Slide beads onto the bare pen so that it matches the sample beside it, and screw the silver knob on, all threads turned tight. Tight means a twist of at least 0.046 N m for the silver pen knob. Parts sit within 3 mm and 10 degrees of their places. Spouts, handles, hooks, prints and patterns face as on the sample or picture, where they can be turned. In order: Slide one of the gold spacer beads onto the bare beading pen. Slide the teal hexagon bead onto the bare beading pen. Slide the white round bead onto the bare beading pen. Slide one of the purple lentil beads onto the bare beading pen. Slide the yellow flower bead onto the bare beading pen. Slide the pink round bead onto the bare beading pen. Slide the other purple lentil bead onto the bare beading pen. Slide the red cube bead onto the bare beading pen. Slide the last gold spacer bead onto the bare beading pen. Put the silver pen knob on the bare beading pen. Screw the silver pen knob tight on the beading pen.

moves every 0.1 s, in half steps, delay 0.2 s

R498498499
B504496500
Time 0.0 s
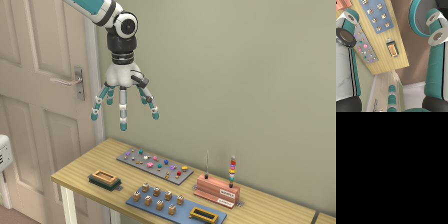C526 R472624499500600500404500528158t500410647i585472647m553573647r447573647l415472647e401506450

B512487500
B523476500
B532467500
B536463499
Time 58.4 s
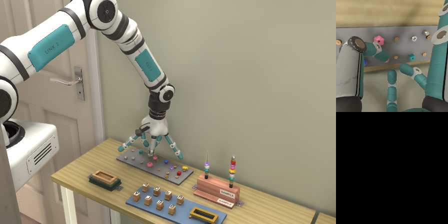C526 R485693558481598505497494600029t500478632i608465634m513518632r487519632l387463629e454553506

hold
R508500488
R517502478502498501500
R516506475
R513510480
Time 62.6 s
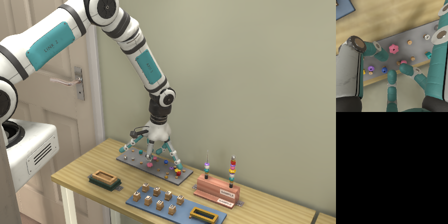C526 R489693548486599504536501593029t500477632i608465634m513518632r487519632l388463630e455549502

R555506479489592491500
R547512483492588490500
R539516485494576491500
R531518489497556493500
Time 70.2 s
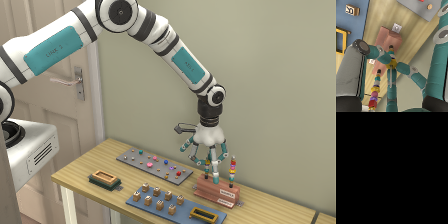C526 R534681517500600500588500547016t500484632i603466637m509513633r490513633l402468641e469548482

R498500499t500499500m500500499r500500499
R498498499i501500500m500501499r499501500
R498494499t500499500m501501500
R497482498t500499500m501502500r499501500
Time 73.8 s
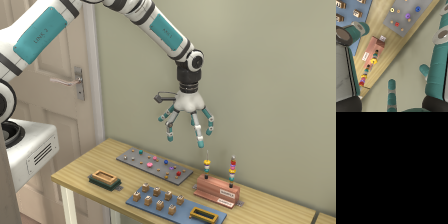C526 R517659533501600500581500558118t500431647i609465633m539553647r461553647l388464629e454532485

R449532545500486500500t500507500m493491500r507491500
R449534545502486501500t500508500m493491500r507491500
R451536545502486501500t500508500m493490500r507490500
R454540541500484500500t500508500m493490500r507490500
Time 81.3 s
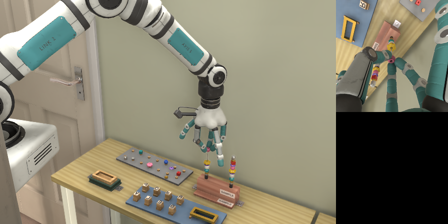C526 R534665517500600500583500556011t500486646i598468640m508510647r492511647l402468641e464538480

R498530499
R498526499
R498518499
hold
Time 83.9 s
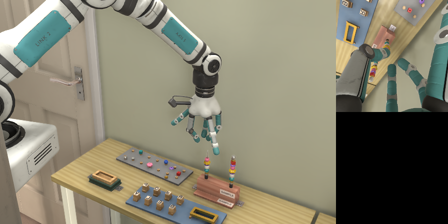C526 R530657521499600500583501556022t500481647i610465632m512516647r489515647l389464631e460533480

Rt500445502i502499498m536549500r464550500
Rt500450495m531543494r469543494
Rt500466493r480527493
Ri500500499
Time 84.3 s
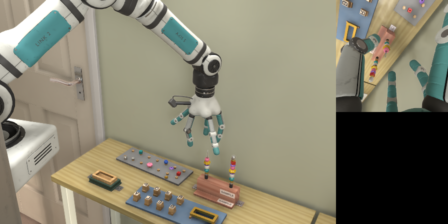C526 R530658521499600500583501556097t500443653i612464630m534546654r467546654l389464631e460533480

hold
hold
R494494501t500502500m499500500l498500498
R489490505t500510500i503499497m497497500r502497500
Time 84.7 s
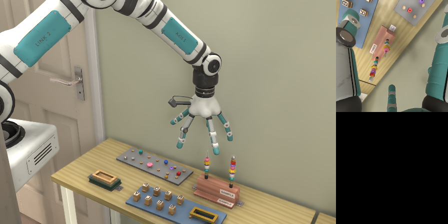C526 R530658521499600500583501556158t500410647i611464631m552572647r447572647l389464631e460533480

R483492511498496499500t500513500m495494500r504494500
R477498516497494498500t500511500m494492500r506492500l498499498
R474508521496492499500t500508500m494491500r506492500
R470516523496490499500t500506500m494491500r506492499
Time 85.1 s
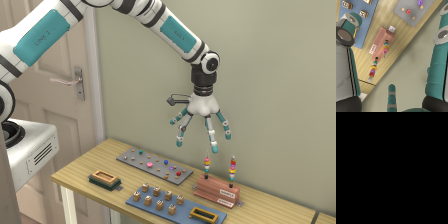C526 R528657522499600500582501557153t500418647i609465633m550569647r449569647l390465632e458532480

R466524526496488499500t500505500m494491500r506492500
R464528526496488499500t500504500m494491500r506492500
R462534528494488501500t500505500m493491500r506492500
R462540528494488501500t500506500m493491500r506492500
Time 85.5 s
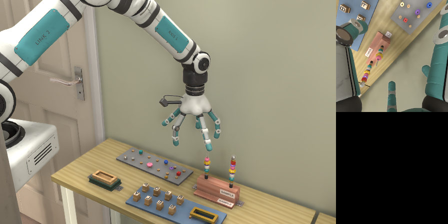C526 R523659527500600497578502562132t500427647i610464632m543560647r456560647l389464631e457533485

R465544527496488499500t500507500m493491500r506492500
R467548524496488499500t500508500m493491500r507491500
R471550522494488501500t500508500m493490500r507491500
R474554521494488501500t500508500m493490500r507491500
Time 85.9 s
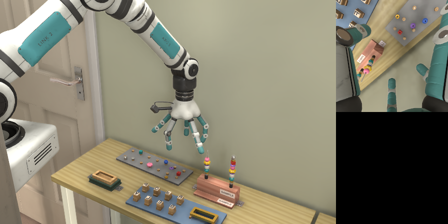C526 R515669534500600492572505570109t500434647i610464632m534548647r464550647l389464631e456538491

R476556518494488501500t500508500m493490496r507491500
R478554515496488499500t500508499m493490491r507490495
R483552511496488499500t500509499m493491488r507490491
R487548508496488502500t500510499m494491489r507491488
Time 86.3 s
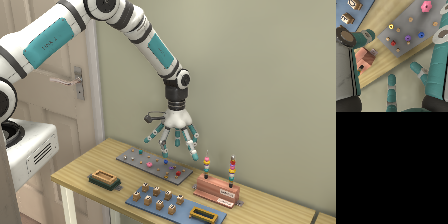C526 R509681538500599487565509575084t500444647i610464632m526537646r471540647l389464631e456546498

R491544506496490502500t500511496m494492494r506492490
R495538504497492501500t500511492m494491497r506492493
R494532501t500511490m494492499r506491497
R496526499500498500500t500510490m497495499r506492499
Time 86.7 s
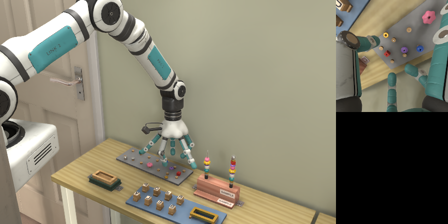C526 R506692541501599484558513580057t500455645i610464632m518525634r480528636l389464631e458554503

R498520499t500510494m497496500r503496500
R498514499t500509497m498497500r503496500
R498506499t500508499r502497500
Rt500506500
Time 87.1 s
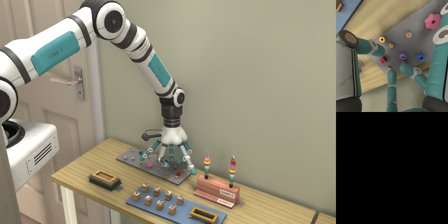C526 R506698541501599483556514582035t500469634i610464632m513518633r486519633l389464631e459559504

Rt500505500
Rt500502499m499499499r501498499
R499500497t500501500m500499500r500499500
R499506497t500502500m500500501l498499498
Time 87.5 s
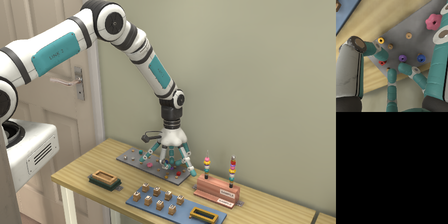C526 R506699541501599483556513582026t500477633i610464632m512516633r488516633l389464631e459560505

R498514499t500502500m500501500
R498516499500498500500
R497516498
R498510499
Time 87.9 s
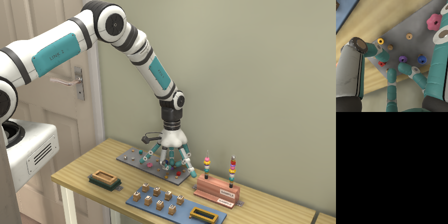C526 R506701541501599483556513582023t500480633i610464632m511516633r488515633l388463630e459561505

R498506499
hold
R499500497
Rm501500501
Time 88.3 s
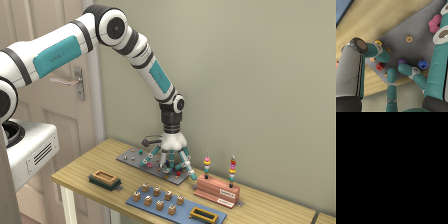C526 R506704541501599483555514582023t500480633i610464632m511516632r488515633l387463629e459563505

hold
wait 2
R494498494
R491498492
R488498490m501500502
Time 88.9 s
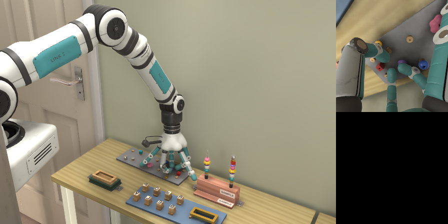C526 R506704541501599483556513582023t500480633i610464632m511515632r488515633l387463629e460563505

R487500487
R487500487
R491500489m501501501
R494500494
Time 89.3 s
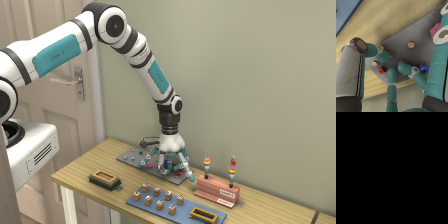C526 R504704539501599483555513582023t500480633i610464632m511515632r488515633l387463629e459562505

hold
Rm501502502
hold
R498496499t500499500m502504502r500501500
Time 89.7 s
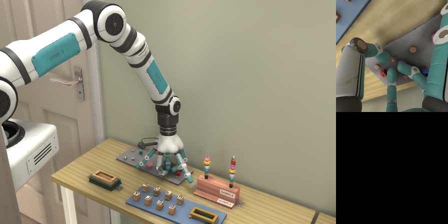C526 R503704538501599483556513582022t500480633i610464632m511514632r488515633l387463629e459561505

R498482499500502500500
R499470502504510498500
R501472503517538497500m500500499
R498484503527560496500
R498492513524550497500
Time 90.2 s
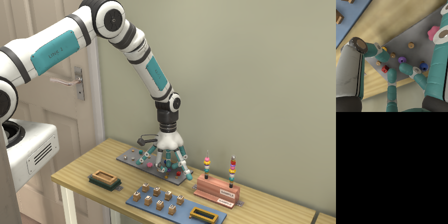C526 R503700538501599486561511579026t500479633i610464632m513518634r488516633l387463629e458558504

R498496521513526499500
R497498515
hold
R498498499
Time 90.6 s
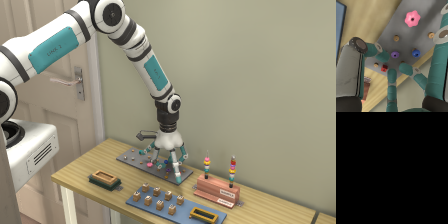C526 R502699542500600499582500557025t500479633i610464632m512517633r488516633l387463629e459554501

hold
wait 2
R501506503
R501514506
R501520503
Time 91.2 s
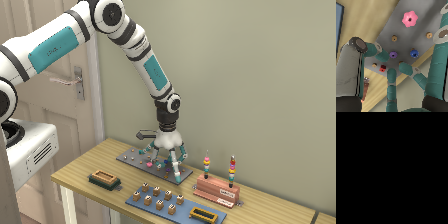C526 R502699542500600499582500558025t500479633i610464632m512517633r488516633l387463629e459554501

R500522500503500499500
R498520499
R498514499
R498510499
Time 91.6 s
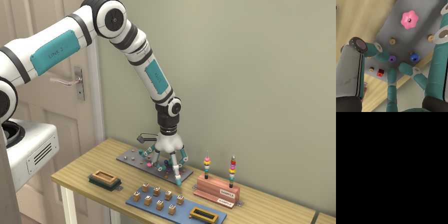C526 R503704543500600500582500558025t500479633i610464632m512517633r488516633l387463629e460557502

R499508497
hold
hold
hold
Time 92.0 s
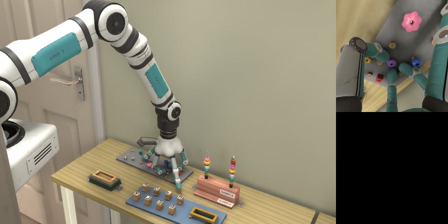C526 R503706543500600500582500558025t500479633i610464632m512517633r488516633l387463629e460560503

Rt500503500m498497500r502497500
R498500499t500505500m497496500r503496500
Rm497496500r503496500
Rt500505500m497496500r503496500
Rt500505500m497496500r503496500
Rm497496500r503496500
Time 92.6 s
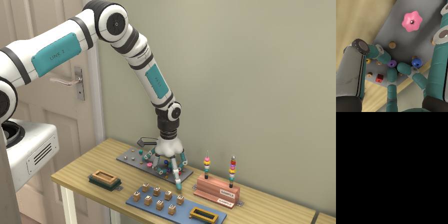C526 R503707543500600500582499558017t500484632i610464632m510514633r491513633l387463629e460560503

Rt500500499m500500499r500499500
Rt500502498i501500499m499498498r501498498l502501502
Ri498500501r501498497l505502504
Rt500503498i497501503l506502505
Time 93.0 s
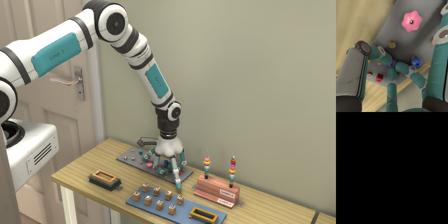C526 R503706543500600500582499558012t500486633i610464632m509512633r492511633l387463629e460560503

Ri497501502l506502505
Ri497501502l506502505
Rt500502499m498498498r501499500l506502505
R498492499i494502504l506502504
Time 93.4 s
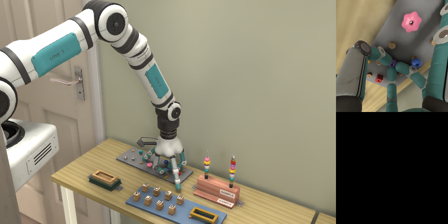C526 R503706543500600501582500558011t500487631i607465634m509511632r492510631l393465634e460560503

R498478499
R501456498500502500500i494502504r502499499
R504432493i495502504l503501502
R517412485500506500500
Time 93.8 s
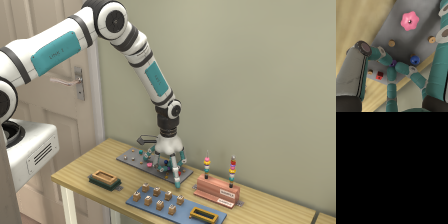C526 R503703543500600500582500558011t500487632i602467638m508511632r492510632l400468639e460558502

R530400472498510499500
R546398459498510499500
R560404446500512500500
R571418436499512502500
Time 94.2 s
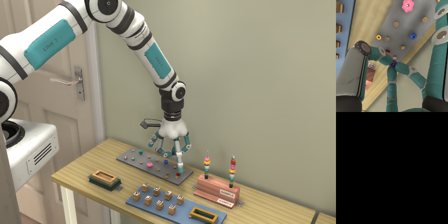C526 R508684539501600500585499553011t500487632i598468641m508511632r493510632l402468641e457546497

R577430431499512502500
R576446432500512500500
R570460438500512500500
R555480450498508499500
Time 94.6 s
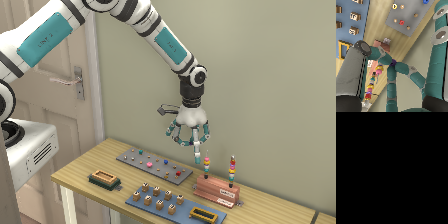C526 R523668525500600500589500545011t500487632i598468641m508511632r492510632l403468641e459537485

R538498465498504499500
R519506482
R507502493
hold
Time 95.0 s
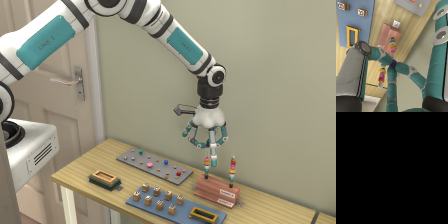C526 R534664516500600500591500541011t500487632i598468641m508511632r492510632l403468641e463537479

hold
hold
R496506502
R496512507
R497512505i501500499m498499500
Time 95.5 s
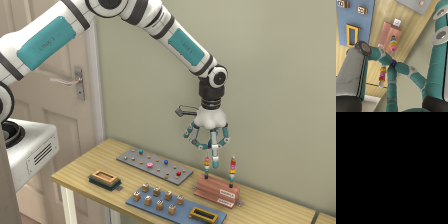C526 R535665516500600500591500541011t500487632i598469641m508511632r492510632l403468641e464538479

R497510501
R497510498
R497512498i499500500r502498498
R498518499
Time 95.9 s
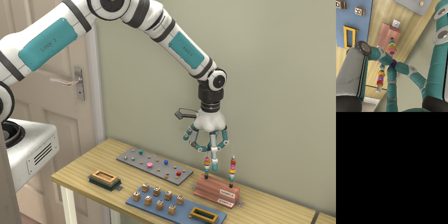C526 R534668517500600500591500541011t500487632i598469640m508511633r492511633l403468641e465540480

R498524499r503498498
R498522499
R498516499
R497508498
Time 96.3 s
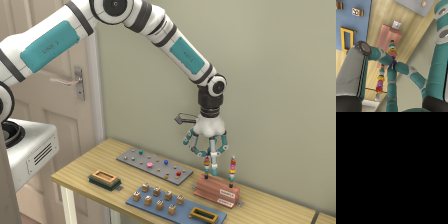C526 R534673517500600500591500541011t500487632i597469641m508511633r492511633l403468641e466542481

hold
hold
hold
R498498499t500501500m499499499r501499499
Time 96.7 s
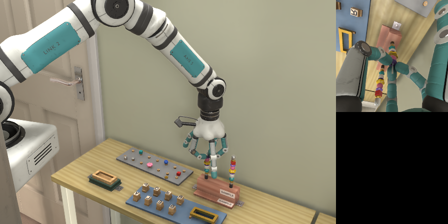C526 R534675516500600500591500541011t500487632i597469641m508511633r492511633l403468641e467544481

R498500499t500499500m500499500r500499500
R498498499m500501500r500501500
R498494499m501501500r499501500
R498478499t500499500m501502500r499502500
R496460499500498500500t500495500i507498496m503504500r497504500l493498495
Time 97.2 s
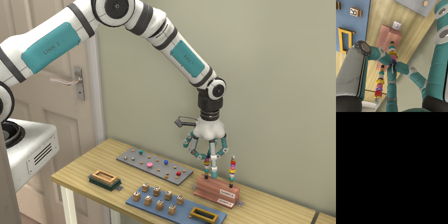C526 R534675516500600500591500541011t500486632i597469641m508511633r492510633l403468641e467544481

R492436502500490500500i510497493r497504500l489496492
R488420507500480500500i511496492l488496491
R472426520500458500500i509497492l491497493
R457448536500438500500i507497494l494498495
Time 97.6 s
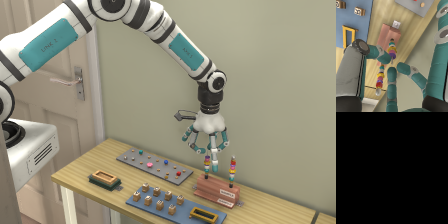C526 R534667517500600500590500544019t500482632i602467638m510514633r490514633l398467638e464539480

R444492549500426500500
R438534555500418500500t500500501
R440574551500418500500
R450596544500422500500
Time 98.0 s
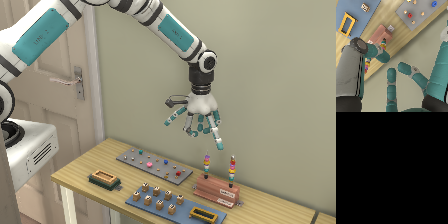C526 R526657524501600500564499576022t500481632i612464630m511515633r489515633l388463630e457532481

R463610531500420500500
R474612521500420500500
R482602512502430501500
R488586507503444499500
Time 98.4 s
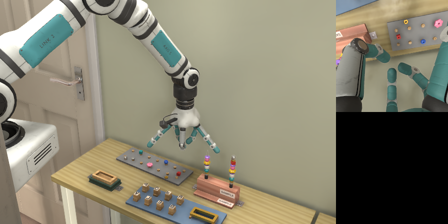C526 R515677534500600500509500600022t500481633i612463629m511515633r489515633l388463630e459541491

R494564501501466498500
R498542499501484498500
R498520499
hold
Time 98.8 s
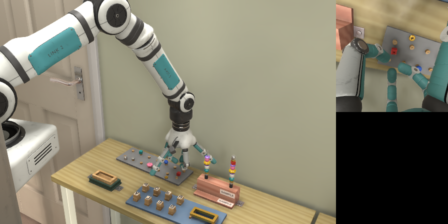C526 R513696536500600500467500595022t500481633i612463629m511515633r489515633l388463630e463554496

hold
hold
R496506499
R493514500499502502500
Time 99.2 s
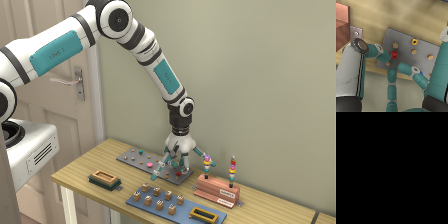C526 R513699536500600501465500594022t500481633i612463629m511515633r489515633l388463630e464556497

R493518500
R496518499
R497518498
R498516499
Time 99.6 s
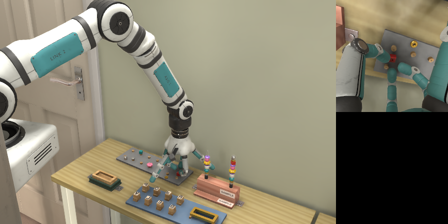C526 R512702536500600500466500594022t500481633i612463629m511515633r489515633l388463630e464558497

R498510499
R498506499
hold
hold
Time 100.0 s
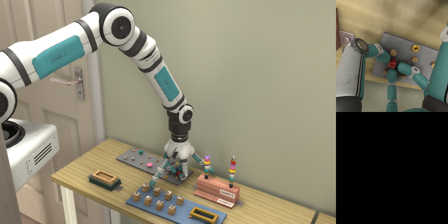C526 R512706536500600500466500594022t500481633i612463629m511515633r489515633l388463630e465561498

hold
Rt500504500m498497500r502497500
Rt500505500m497496500r503496500
Rt500505500m497496500r503496500
Rt500505500m497496500r503496500
Rt500505500m497496500r503496500
